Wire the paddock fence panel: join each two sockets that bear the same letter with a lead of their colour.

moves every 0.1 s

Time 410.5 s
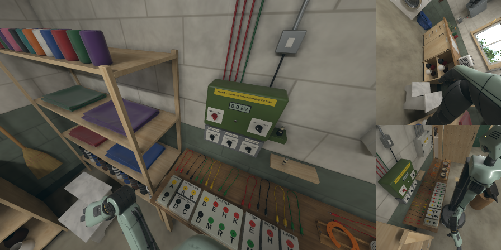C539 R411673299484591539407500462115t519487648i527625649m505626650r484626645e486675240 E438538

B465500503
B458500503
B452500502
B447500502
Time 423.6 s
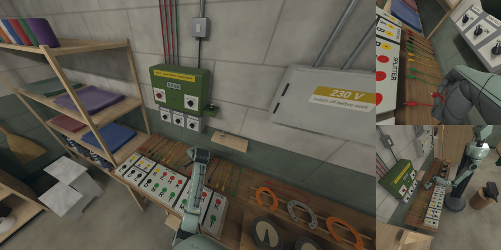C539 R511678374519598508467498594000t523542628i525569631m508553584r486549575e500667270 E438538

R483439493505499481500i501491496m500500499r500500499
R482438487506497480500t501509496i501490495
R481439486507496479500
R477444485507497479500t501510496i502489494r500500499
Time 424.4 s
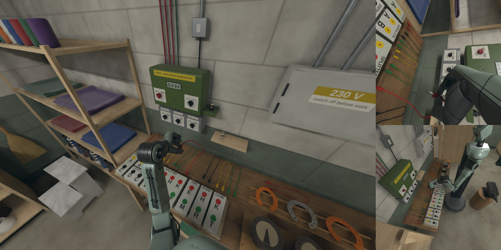C539 R491630363571564530462499592000t523542628i524568631m508553583r486549573e480664277 E438538

R472464487506500481500
R477464490505500484500
R486466494504500489500t502514493i502485491m500500499
R494467498502500494500
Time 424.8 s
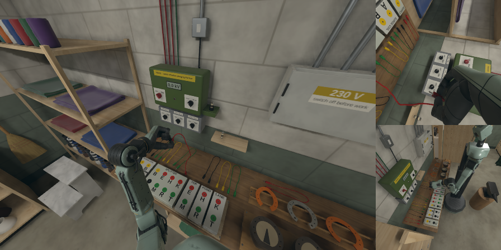C539 R483613359582546534461500592000t523543628i525568631m508553582r486549573e468661279 E438538

R497460499503500493500t502515492i502484490m500500499r500501499
R496451498505500489500
R491445495506500486500
R487444491506499484500t502516491i502483489m500500499r500500499
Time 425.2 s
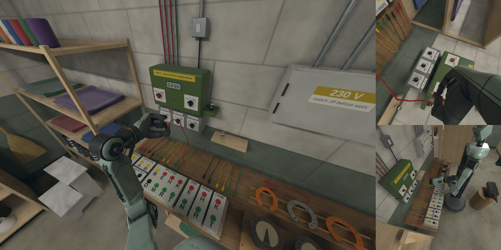C539 R480590358588529538461499592000t523543628i526568631m508553581r486550572e458653287 E438538

R483454488505499487500
R480469487503499492500t502517491i502482488
R477483485502499496500t503518490i502481487m500500499r500500499
R475494483501499498500
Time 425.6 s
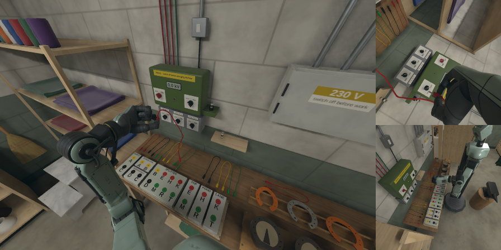C539 R471578351590518540459500591000t523543629i525568631m508553580r486550571e446646287 E438538

R473499482500498499500
R473501482t503520489i504480487m500501499
R474501483500499500500
R474500483500498500500t503521488i504479486r500501499
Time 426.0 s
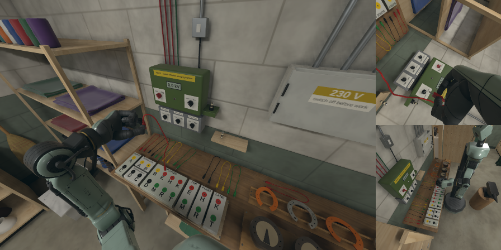C539 R459578343589517543456500590000t523543629i524568631m508554579r486550571e438647280 E438538

R474500483500498500500
R476500484t503522487i505478485m500500499
R479500486500499500500
R483500489
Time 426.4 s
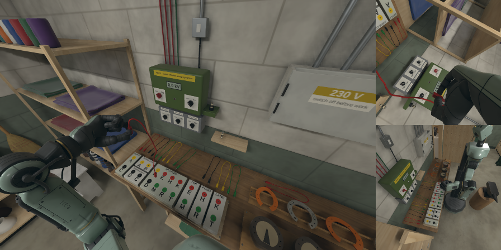C539 R449578337588517545454500589000t523543629i524568631m508554578r486551570e432646273 E438538

R488500492500499500500t504523486i505477484m500500499r500500499
R491500494
R495500497t504524485i506476482
R498500499
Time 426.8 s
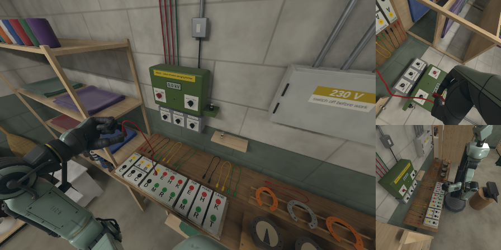C539 R445578335587517546454500589000t523543629i524568631m508554577r486551569e430646270 E438538

Rt504525484m500500499r500500499
hold
Rt504526484i506475481
hold
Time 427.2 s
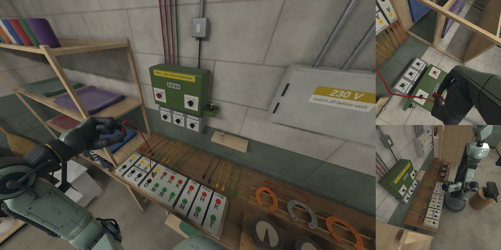C539 R445578334587517546454500589000t523543629i524568631m508554576r486551568e430646270 E438538

hold
hold
hold
hold
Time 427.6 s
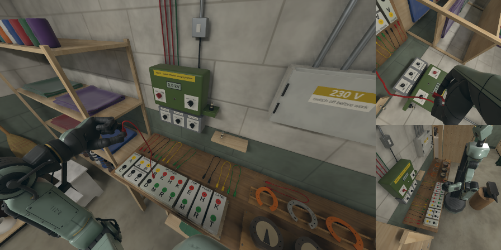C539 R445578334587517546454500589000t523543629i524568631m508554576r486551568e430646270 E438538

hold
hold
hold
hold
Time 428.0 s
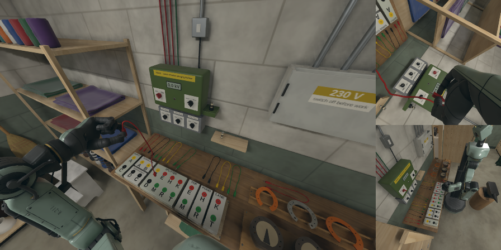C539 R445578334587517546454500589000t523543629i524568631m508554576r486551568e430646270 E438538

hold
hold
hold
hold
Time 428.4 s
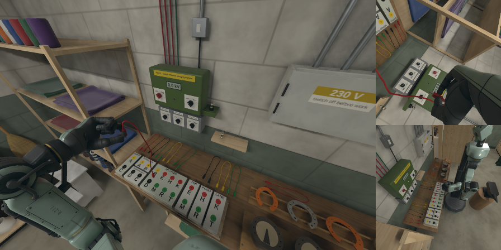C539 R445578334587517546454500589000t523543629i524568631m508554576r486551568e430646270 E438538

hold
hold
hold
hold
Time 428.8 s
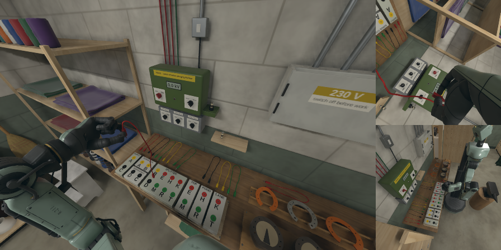C539 R445578334587517546454500589000t523543629i524568631m508554576r486551568e430646270 E438538

hold
hold
hold
R500504500
R500510499
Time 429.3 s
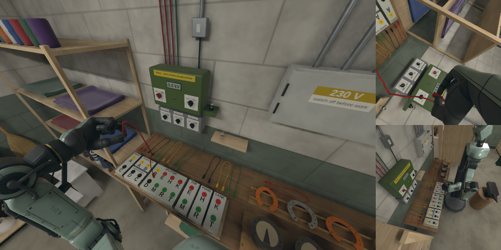C539 R445579334587517546454500589000t523543629i524568631m508554576r486551568e430646269 E438538

R499519498
R498527498
R498534498
R499539498
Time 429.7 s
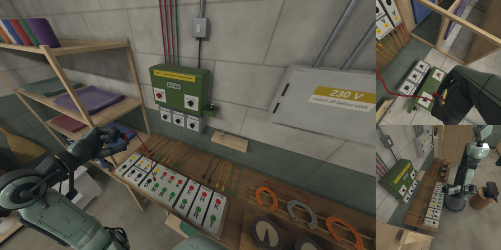C539 R445590334587517546454500589000t523543629i524568631m508554576r486551568e438655264 E438538

R503540500t504526483i506474480m500501499r500501499
R508538505
R516535511
R522532516
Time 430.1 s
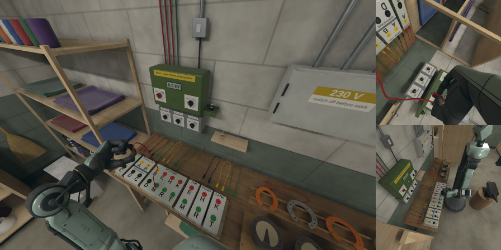C539 R448607336587517545454500589000t523543629i525568631m508555576r486552567e453664257 E438538

R526530520
R529529523
R531529523
R532529522500500500500
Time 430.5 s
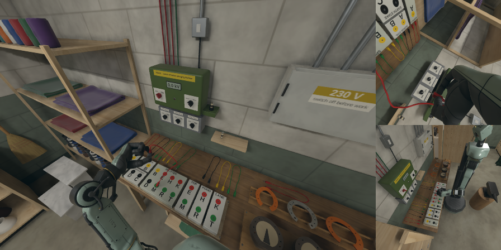C539 R461621346588517545454500589000t523543629i525568631m508555576r486552567e468670254 E438538

R533530519500502500500
R535531515500504500500
R537533512501506500500
R539534509501508499500
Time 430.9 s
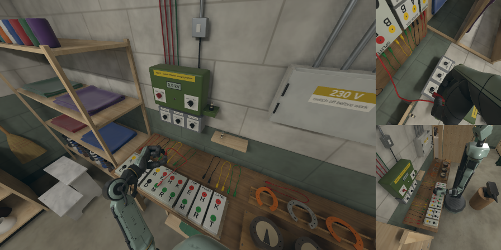C539 R477635353590517539460500592000t523543629i525568631m508555576r486552567e479673248 E438538

R540534506501509499500
R539535504501509499500
R536535499500509499500
R532534493500508499500
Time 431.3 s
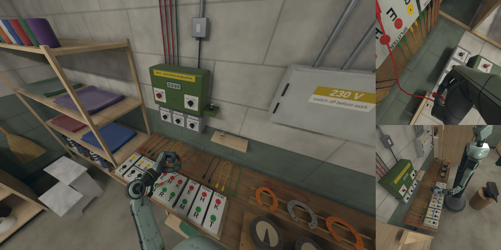C539 R495651353595515526474499597000t523543629i525568631m508555576r486552567e486675241 E438538

R527534486501507499500
R523533481501507499500
R519529480500506499500
R515525482500504500500
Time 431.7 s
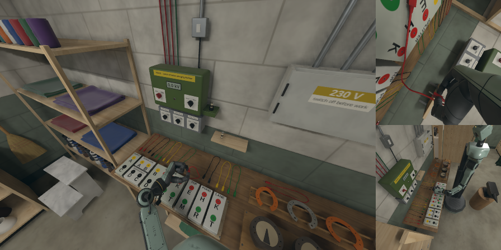C539 R506665346598514516484499599000t523543629i525568631m508555576r486552567e491675232 E438538

R510518487500503500500
R506510492
R503505496
hold
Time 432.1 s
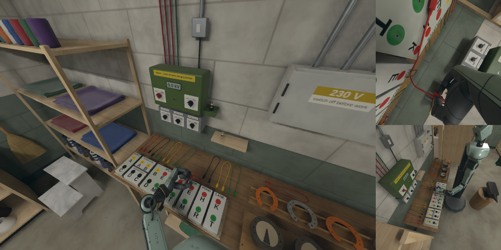C539 R509671342598514514486499599000t523543629i525568631m508555576r486552567e493675227 E438538

hold
hold
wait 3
R500506500
R500515500500499499500
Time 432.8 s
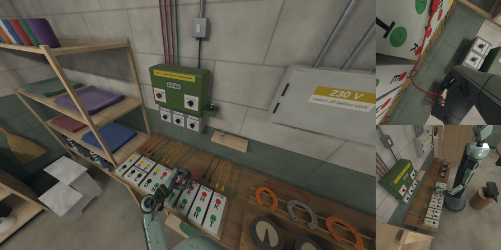C539 R509673342598514514486499599000t523543629i525568631m508555576r486552567e493675227 E438538

R500526500501498499500
R500535499501496499500
R500536499500496498500
R500532500501497498500
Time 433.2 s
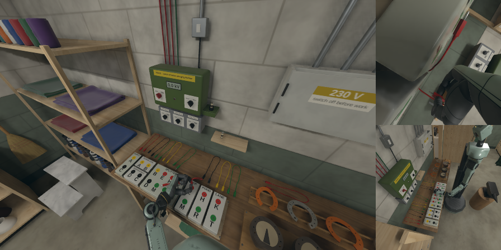C539 R509687342598511519481498598000t523543629i525568631m508555576r486552567e495675224 E438538

R500524500
R500515500
R499508500
R500504500
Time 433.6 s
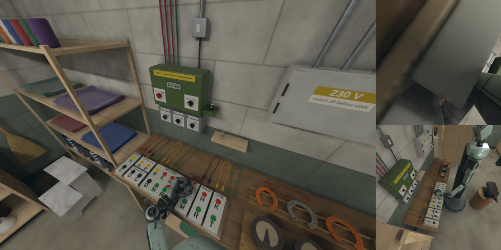C539 R509693342598510520481497598000t523543629i525568631m508555576r486552567e495675223 E438538

R500502500
hold
hold
R500503500
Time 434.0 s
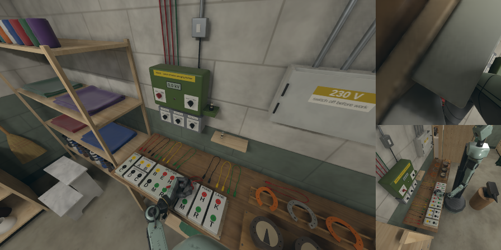C539 R509693342598510520481497598000t523543629i525568631m508555576r486552567e495675223 E438538

R500505500
R500505500
R500504500
hold
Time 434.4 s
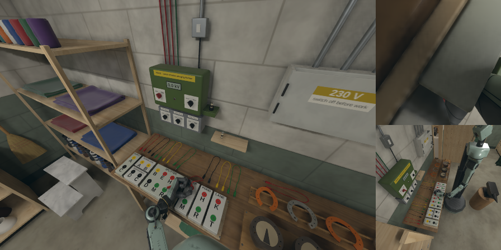C539 R509695342598510520481497598000t522543629i525568631m508555576r486552567e495675224 E438538

hold
hold
hold
R500501499t503515492i503484490
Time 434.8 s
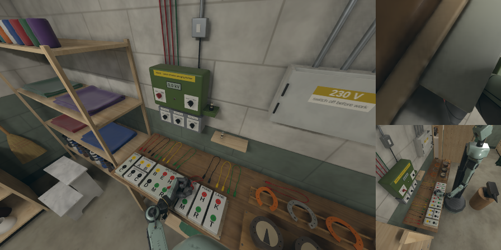C539 R509695342598510520481497598000t522543629i525568631m508555576r486552567e495675224 E438538

Rt500501499i500498499
R500500500t500499500i499500500
Ri499501500
Rt500499500i500501500
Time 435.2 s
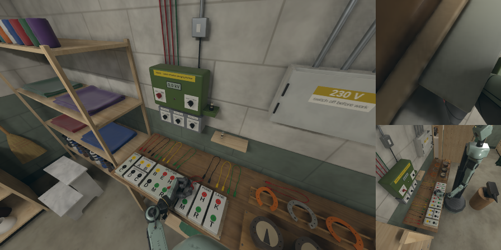C539 R509695342598510520481497598001t522542629i524569632m508555576r486552567e495675223 E438538

R500499500499500501500t500499500i500502500
R500494500498500504500t500496500i500504500
R500488499497499506500
R500486499497500504500t500498500m500499504r500498504
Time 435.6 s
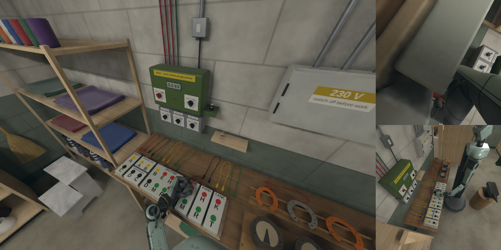C539 R509692341597517520480500598006t522538629i524573632m508555576r486552567e495675222 E438538

R500487500t500501500i500501499m500498508r500497507
R500492501500500500500m500498509r500497509
Ri500500499m500499508r500499507
Rm500500506r500500505
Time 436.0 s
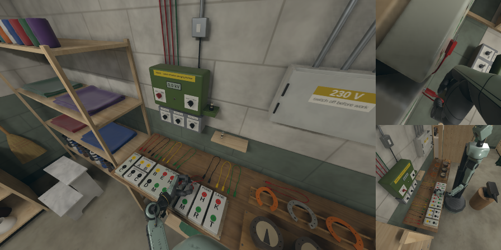C539 R509689342597517519480500598004t522540629i524573631m508552586r486549577e495675222 E438538

Rr500500503
hold
Rm500500501r500500501
Rt500503500i500497500r500500501
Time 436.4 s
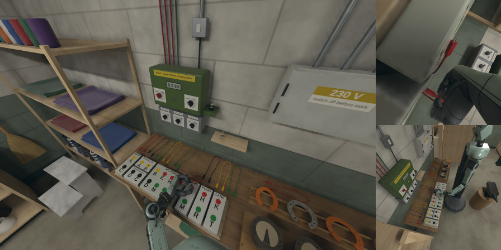C539 R509689342597517519480500598004t522540629i524573630m508552589r486549579e495675222 E438538

R500501500t500505500i500495500
hold
R500501500t500504500i501495500
R500503500t500503500i501495500
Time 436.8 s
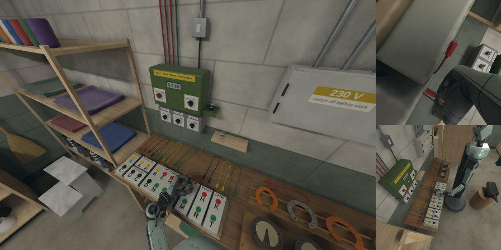C539 R509689342597517519480500598000t523545629i525567631m508552589r486549580e495675223 E438538

R500505500t500503500i501495500
R500507500t500504500i500499500
R500509499t501508495i501492495m500500499r500500499
R500512499t503517488i504482487m500500496r500500496
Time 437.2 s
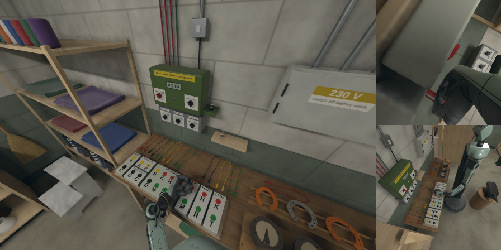C539 R509691342597517520480499598000t522547629i524567632m508552589r486549579e495675223 E438538

R501514500t505525481i506474479
R501512500i506474480m500500496r500500496
Rt505527482i506473480m500500496r500500497
Rm500500496r500500497
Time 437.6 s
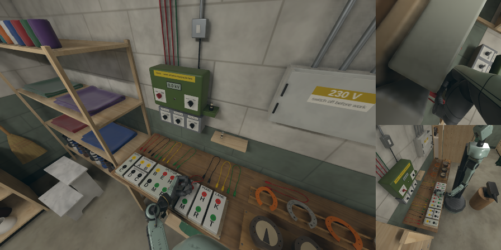C539 R509692343597517520480499598000t522547629i525566632m508552583r486549574e495675224 E438538

Rt505527481m500500496r500501497
hold
Rt503516491i504484490m500500499r500500499
R501511500t500502499i500498499m500500502r500499501
R501509500t500499500i500501500r500499502
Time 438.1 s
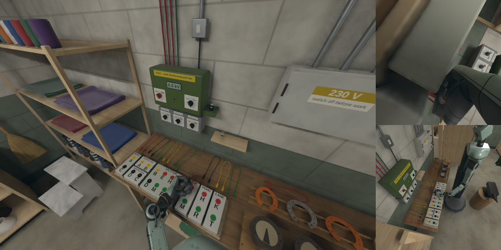C539 R508691342597517520480499598000t522547629i524566632m509552581r486549572e495675224 E438538

R502506500
R502503500t500498500i500502500
R501499500t500498500
R501497500t500495500i499506500
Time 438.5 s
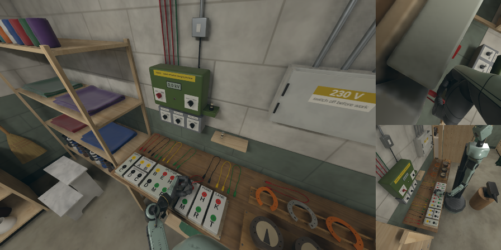C539 R509691341597517519480500598000t522545629i524568632m508552582r486549574e495675222 E438538

R500496500t500493500i499509500m500500503r500500503
R498496500t500491500i499509499m500500505r500500504
R495496499m499500506r500500504
R492493498i500502499r500500503
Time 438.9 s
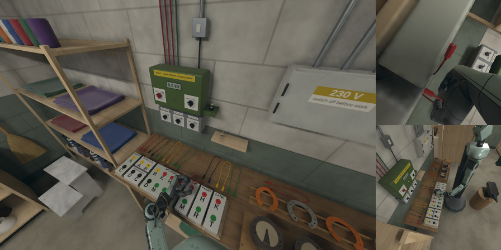C539 R507689341597517519480500598010t522536629i523578631m508552588r486548578e495675223 E438538

R488487498r500500502
R485479498500500501500i500499500m500500501
R484472497499500502500r500500501
R482470499498499506500
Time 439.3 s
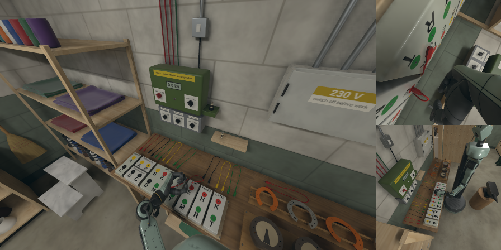C539 R500679340596520520480501598011t522535629i523577631m508552589r486548580e495675225 E438538

R480473503496497511500
R478480506493496517500
R476489508490495524500
R476495509489494527500
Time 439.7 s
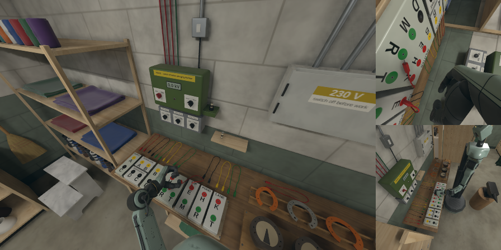C539 R490673343584550522472505596011t522535629i523577631m508552589r486548580e491675233 E438538

R477498509489494527500
R478500509489494527500
R479500510490494527500
R479500510490494527500
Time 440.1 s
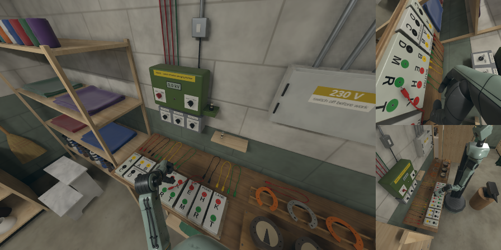C539 R478674347554582518460506591011t522535629i523577631m508552589r486548580e486674245 E438538

R480502510489494527500
R480503510489494527500
R480505510490495526500
R481512508491496523500
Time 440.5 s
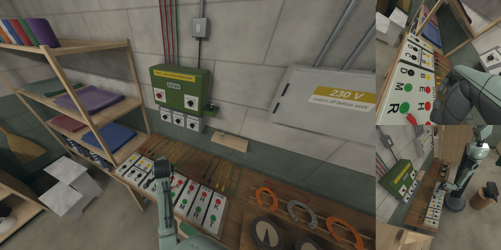C539 R467676351517598507450503586011t522535629i523577631m508552589r486548580e487672256 E438538

R484520505493496519500
R489526501496497512500
R494529498498499506500
R497524497
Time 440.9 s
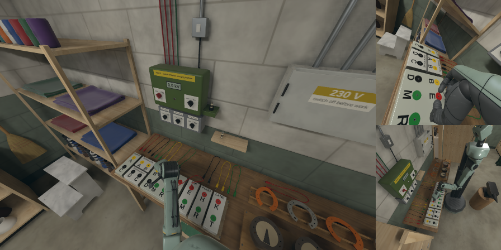C539 R462687351502600501446500584011t522535629i523577631m508552589r486548580e489673254 E438538

R499516498500501501500
R500509499
hold
hold
hold
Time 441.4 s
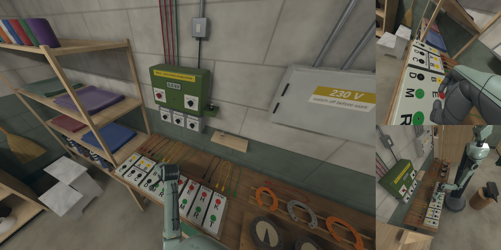C539 R462690350501600501447500585011t522535629i523577631m508552589r486548580e489673251 E438538

R505495498500502500500
R513490495500504500500
R524482491500507500500
R532477487500509500500
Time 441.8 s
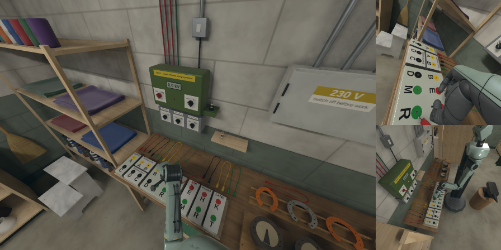C539 R468686348501600501452499588011t522535629i523577631m508552589r486548580e490674250 E438538

R533484486499509500500
R528495487499509499500
R517510490499506499500
R507521493
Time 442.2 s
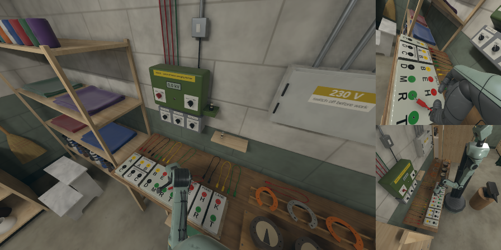C539 R480683343501600501463500593011t522535629i523577631m508552589r486548580e491674245 E438538

R502520496500501499500
R500514498
R500508499500500500500
hold
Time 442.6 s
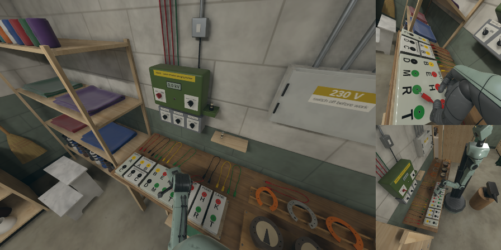C539 R481690342502600501464500593011t522535629i523577631m508552589r486548580e491675240 E438538

hold
hold
R497504499
R494510498
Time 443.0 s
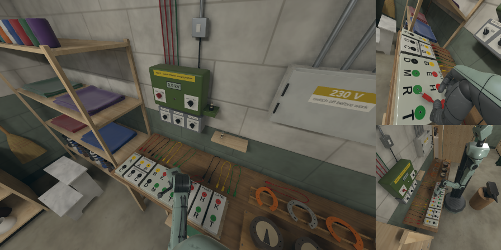C539 R480692341502600500464500593011t522535629i523577631m508552589r486548580e491675240 E438538

R492515498
R492517498500499500500
R495516498
R498512499
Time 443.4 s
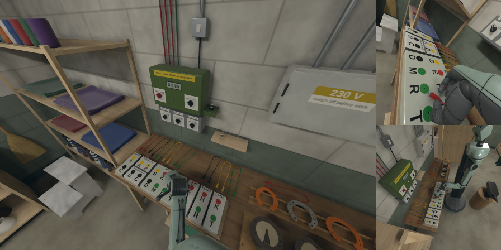C539 R477699341502600500463501593011t522535629i523577631m508552589r486548580e491675236 E438538

R499508500
R500505500
R500503500
hold
